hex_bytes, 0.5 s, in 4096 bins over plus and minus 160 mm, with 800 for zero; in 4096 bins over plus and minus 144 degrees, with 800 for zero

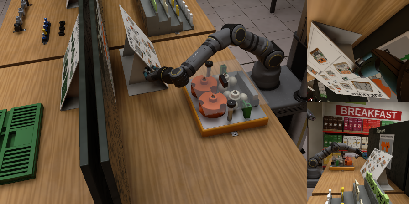R -78 816 1130, -20 0 98, -85 50 -17, 0, tips 13 33 104, 17 44 105, 4 44 105. Base. Camera 949, -5 67 74, 100 8 0

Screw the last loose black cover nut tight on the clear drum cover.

7F18035D28078047FFFFF800800800800800800800800800800800800
